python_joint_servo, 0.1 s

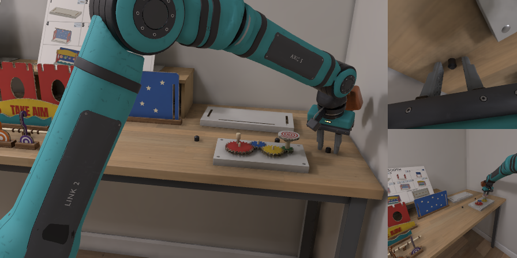R joints 36 22 90 9 50 -27, 775 -479 797, 32 -8 -94, 24 97 0, 33. Camera -252 -441 1210, 88 31 -36, 34 -94 2
arm.servo_j([0.622, 0.379, 1.575, 0.161, 0.876, -0.464])
arm.gripper.move(0.033)

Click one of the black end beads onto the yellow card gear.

arm.gripper.move(0.000)
